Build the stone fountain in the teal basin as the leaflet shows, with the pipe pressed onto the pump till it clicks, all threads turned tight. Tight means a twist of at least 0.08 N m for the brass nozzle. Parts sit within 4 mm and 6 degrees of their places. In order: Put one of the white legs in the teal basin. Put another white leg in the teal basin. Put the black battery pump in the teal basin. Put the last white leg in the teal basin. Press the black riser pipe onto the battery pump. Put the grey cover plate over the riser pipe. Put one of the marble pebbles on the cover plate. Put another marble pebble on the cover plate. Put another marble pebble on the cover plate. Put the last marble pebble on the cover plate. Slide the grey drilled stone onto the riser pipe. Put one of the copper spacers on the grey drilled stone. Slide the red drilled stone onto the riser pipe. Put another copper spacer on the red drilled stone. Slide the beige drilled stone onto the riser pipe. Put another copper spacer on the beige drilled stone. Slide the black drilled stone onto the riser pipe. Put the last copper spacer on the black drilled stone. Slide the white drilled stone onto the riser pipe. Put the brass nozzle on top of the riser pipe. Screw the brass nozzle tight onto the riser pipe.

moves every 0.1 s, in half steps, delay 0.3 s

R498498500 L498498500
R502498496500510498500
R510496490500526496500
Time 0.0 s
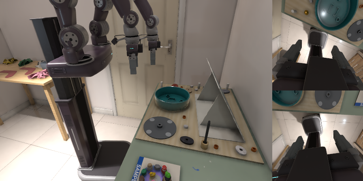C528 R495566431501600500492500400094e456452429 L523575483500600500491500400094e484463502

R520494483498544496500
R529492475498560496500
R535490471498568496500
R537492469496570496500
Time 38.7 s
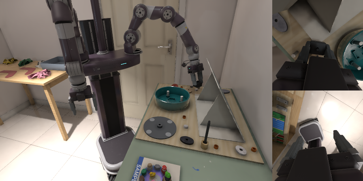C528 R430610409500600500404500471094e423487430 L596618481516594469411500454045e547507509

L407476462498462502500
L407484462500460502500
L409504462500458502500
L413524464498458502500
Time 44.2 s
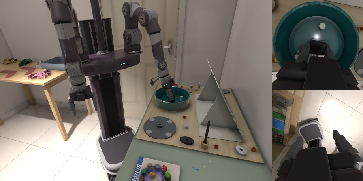C528 R430610409500600500404500471094e424487429 L551631463532594489468500405045e518511489

L498488500
L496480500
L498484500
hold
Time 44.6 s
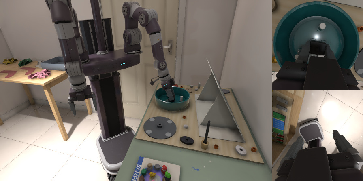C528 R430610409500600500404500471094e424487429 L551631463532594489468500405045e518511489

hold
hold
hold
L500502502
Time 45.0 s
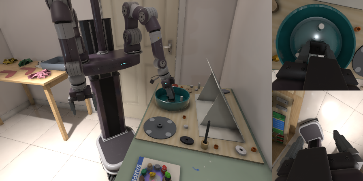C528 R430610409500600500404500471094e424487429 L551628463532594489468500405045e518509489

L500508502
L500508500
L500508500
L500508502
L498508502
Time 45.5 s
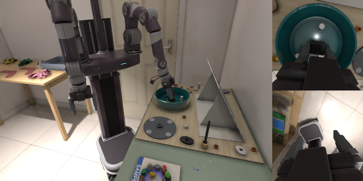C528 R430610409500600500404500471094e424487429 L551629463532594489468500405045e518510489

L498510502
L498514502e506510494
L500500500500500500500
L500500502500500504500
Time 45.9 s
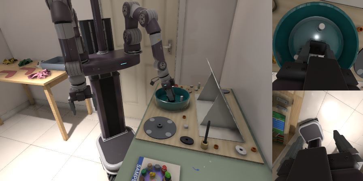C528 R430610409500600500404500471094e424487429 L551631463533594489468500405045e518511489

hold
hold
hold
hold
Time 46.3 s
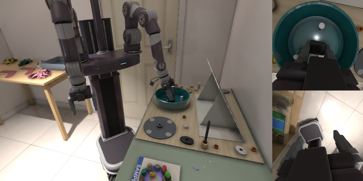C528 R430610409500600500404500471094e424487429 L551631463533594489468500405045e518511488

L498486500500500500500
L498476502
L498482502
hold
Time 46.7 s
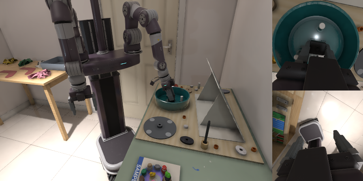C528 R430610409500600499404500471094e424486429 L551631463533594489468500405045e518511488

L498498502
hold
hold
L500502502502500502500
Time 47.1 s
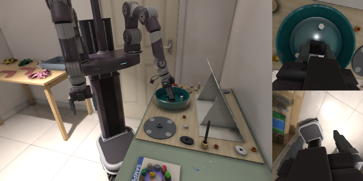C528 R430610409500600500404500471094e424486429 L551628463532594489468500405045e518508489

L500506502
L500508502502500502500
L500506502
L500504502500500502500
L498500502
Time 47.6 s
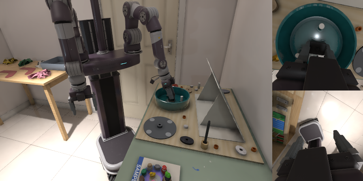C528 R430610409500600500404500471094e424486429 L551629463531594490468500405045e519509487

hold
hold
hold
L498500502
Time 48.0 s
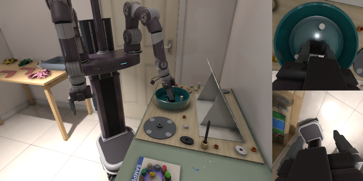C528 R430610409500600500404500471094e424486429 L551630463530595490468500405045e520509487

L498502502
L498502502
L500502500
L500504500
L500506502
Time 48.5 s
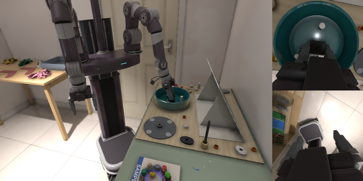C528 R430610409500600500404500471094e424486429 L551630463530595490468500405045e520510487

L498508502
L498508502
hold
hold
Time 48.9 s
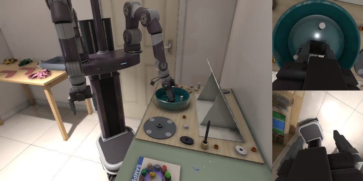C528 R430610409500600500404500471094e424486429 L551632463530595490468500405045e520511487

L500500502500500500511
hold
hold
hold
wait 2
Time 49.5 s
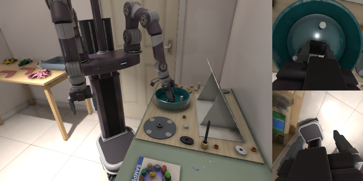C528 R430610409500600500404500471094e424486429 L551633463530595490468500405045e520512487

hold
hold
L498494502
L498474502
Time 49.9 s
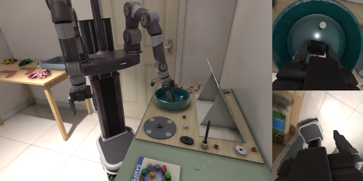C528 R430610409500600500404500471094e424487429 L551633463530595490468500405056e520513487

L500456500
L500466500
Re500500498 Le494492506
L502486504502500502478
L506450506502500504500
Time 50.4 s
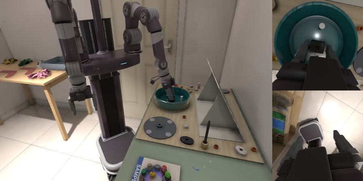C528 R430610409500600500404500471094e424486429 L551628463530595490468500405056e519508487

L512428512502498508500
L523446523504492512500
L533476529506486514500
L539488529506482516500
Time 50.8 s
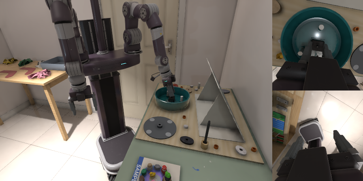C528 R430610409500600500404500471094e424486429 L552622463529595491468500405034e519502488

L537492529504484516500
L531494527504488514500
L525496525504492510500
L521498521502494508500
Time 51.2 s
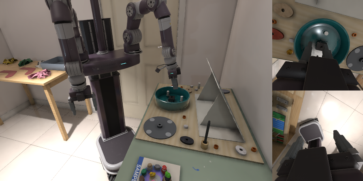C528 R430610409500600500404500471094e424486428 L558614468520598495477500403034e531491486

L520500518502494506500
Re500502502 L520500518502496508500e520506514
L524498517502496508500
L520494518500496510500
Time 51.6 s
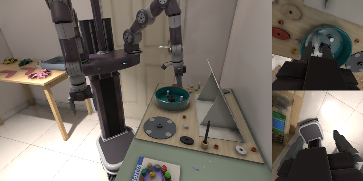C528 R430610409500600499404500471094e424486429 L565613472512599498483500401034e543488485

L537494527498506510500
L565504548500520510500
L582508562502536506500
L586510566502546502500
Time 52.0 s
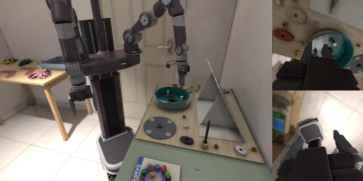C528 R430610409500600499404500471094e424486429 L570613476506600499487500401034e547489489

L586510566500550502500
L584510566500550500500
L584512566502550498500
L582514564502548498500
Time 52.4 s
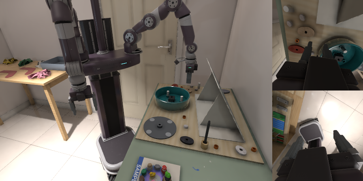C528 R430610409500600500404500471094e424487429 L586615488500600499464499407034e556495499

L565522552502540500500
L541532533504526500500
L520526516504514498500
L504510506
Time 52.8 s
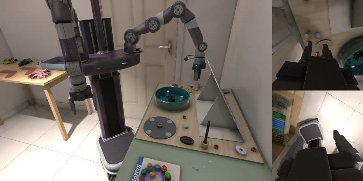C528 R430610409500600499404500471094e424487429 L605618501499600498433498426034e565505510

L498500502
L498498500500500498500
L498498500
hold
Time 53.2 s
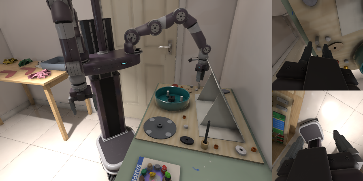C528 R430610409500600499404500471094e424487429 L611624506498600500424498435034e568512512

hold
hold
L496496500
hold
hold
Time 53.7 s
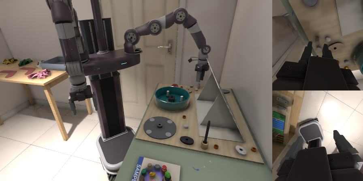C528 R430610409500600499404500471094e424487429 L611624506498600500424499435034e568512512

L498500500
L500514502
L502530502500500498500
L500538502
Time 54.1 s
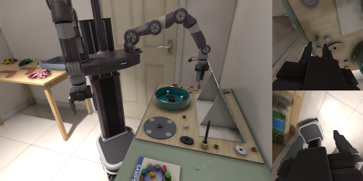C528 R430610409500600499404500471094e424487429 L611624506499600500424499435034e568512512

L498538500
L498528500
L498516502
L498506502
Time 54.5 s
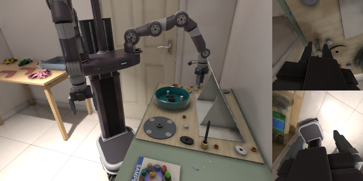C528 R430610409500600499404500471094e424487429 L611631506499600500424499435034e570517512

L498502500
hold
L498498500500500498466
L498496502
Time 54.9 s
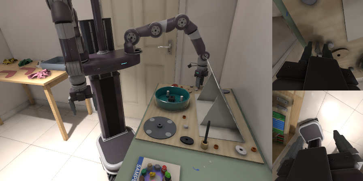C528 R430610409500600499404500471094e424487429 L612634506499600500424499435034e571521512

hold
hold
hold
hold
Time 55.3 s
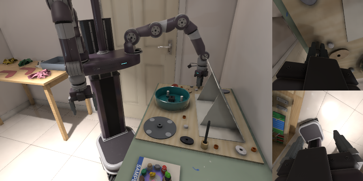C528 R430610409500600499404500471094e424487429 L612635506500600500424500435015e571521512

L498474500
L492452496
L469444479
L443450461
L427458448
L419466442
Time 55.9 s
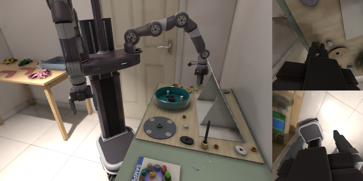C528 R430610409500600499404500471094e424487429 L611630505500600500424500435014e569516512

L417470440
L417472442
L415474440
L415474440
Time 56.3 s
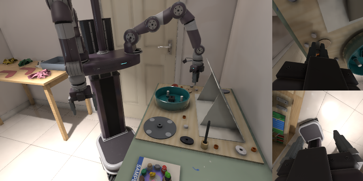C528 R430610409500600500404500471094e424487429 L597621495501600500424501435014e562503504

L415474440
L415474440
L415474440
L415474440
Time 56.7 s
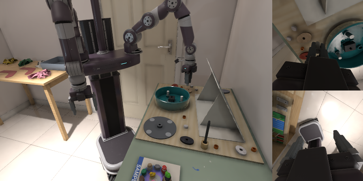C528 R430610409500600499404500471094e424487429 L579615482501600500424501435014e553493494

L415480440
L418488438
L417506440
L423528444
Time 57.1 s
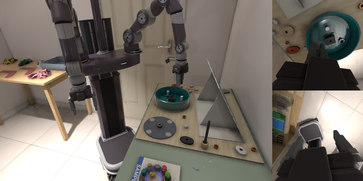C528 R430610409500600499404500471094e424487429 L561609469501600501424501435014e541487484

L443556459
L461574471
L480568488
L492554498
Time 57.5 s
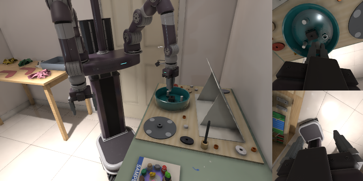C528 R430610409500600499404500471094e424487429 L544611456501600501424501435014e531487474

L498528502
L498508502
hold
hold
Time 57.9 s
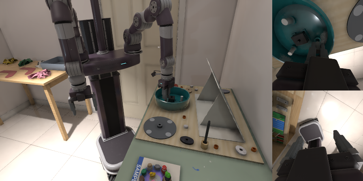C528 R430610409500600500404500471094e424486429 L539625452500600501424500435014e532499464

hold
hold
L502500502
hold
hold
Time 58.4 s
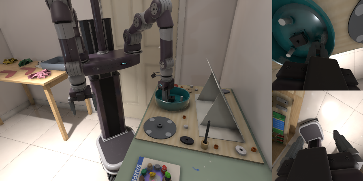C528 R430610409500600500404500471094e424487429 L539626452500600500424500435014e532500464

hold
L500504502
L498508502
L498510502
L500508502
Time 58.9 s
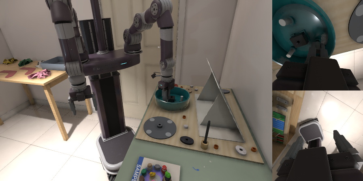C528 R430610409500600500404500471094e424486429 L539627453500600500424500435014e532500464

L500508502
L498510502
L498512500
L500510500
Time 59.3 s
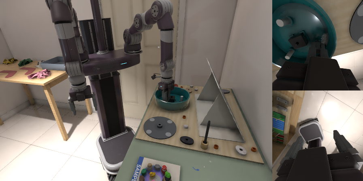C528 R430610409500600500404500471094e424486429 L539629453500600500424500435014e533502463

L500506502
hold
hold
hold
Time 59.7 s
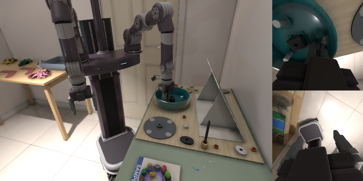C528 R430610409500600500404500471094e424486429 L539632452500600500424500435014e533505462

L500498500500500500512
hold
hold
hold
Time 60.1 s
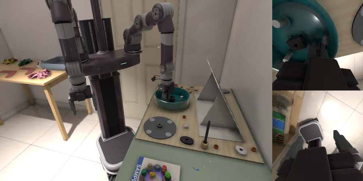C528 R430610409500600500404500471094e424486429 L539632453500600500424500435017e533505462

L498486502
L498462502
L500436500498500500500
L502418496496502498500
L507414474492504494500
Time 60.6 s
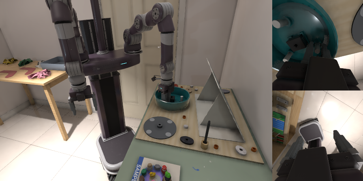C528 R430610409500600500404500471094e424487429 L539631452500600500424500435026e533504462

L513422440486508488500
L518434414482512486500
L523444399478514483500
L525452395476514483500
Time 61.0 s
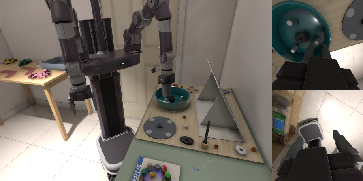C528 R430610409500600500404500471094e424487429 L540615450502600496423500437026e528490469

L525458393476514485500
L527466393476514487500
L531472393478512487500
L535480393482510490500
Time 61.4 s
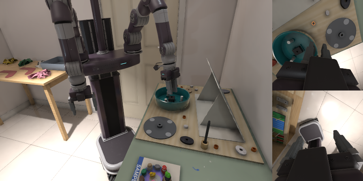C528 R430610409500600500404500471094e424487429 L545603429513597481417500445026e521485470

L539486393484508492500
L543494395486506494500
L545500399488506494500
L546506401490504496500
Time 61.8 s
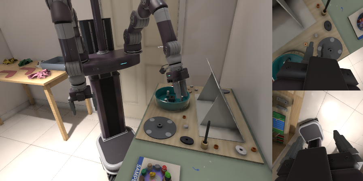C528 R430610409500600499404500471094e424486429 L551597405519592466412500452026e521489465

L548510405492502496500
L542512419494502496500
L534510439494502498500
L521506461
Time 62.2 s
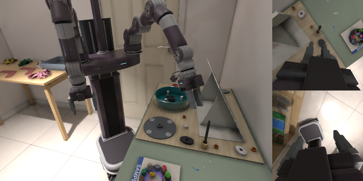C528 R430610409500600499404500471094e424486429 L560597382520589458410500456026e525504457

hold
L502498500
hold
hold
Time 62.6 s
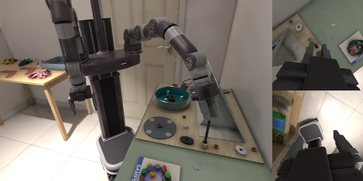C528 R430610409500600499404500471094e424486429 L567599367520587456410499457026e528522451

L500500502
L500504502
L498518502
L498536502
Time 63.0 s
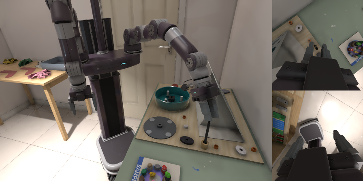C528 R430610409500600500404500471094e424486429 L568599367521587455410499457026e528522451

L498546502
L498548504
L498540504
L500526502
